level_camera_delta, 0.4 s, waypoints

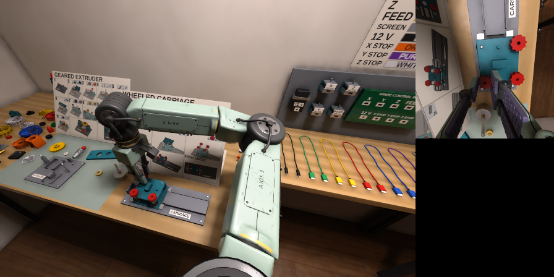R -218 447 334, 0 100 0, -34 0 -94, 22. Base. Camera 523, 0 65 76, 100 0 0

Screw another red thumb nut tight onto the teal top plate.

R500500500500582499494 B500500500
